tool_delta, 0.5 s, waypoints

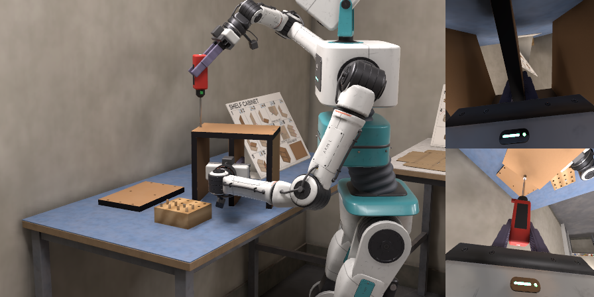R -88 194 2080, -68 71 -17, 23 -1 -97, 42. L 48 481 2074, 23 -2 97, -97 0 23, 18. Base. Camera 605, 0 21 98, 100 0 0

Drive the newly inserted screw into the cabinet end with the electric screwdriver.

R504499505502500502490 L501501500500503499482 B500500500
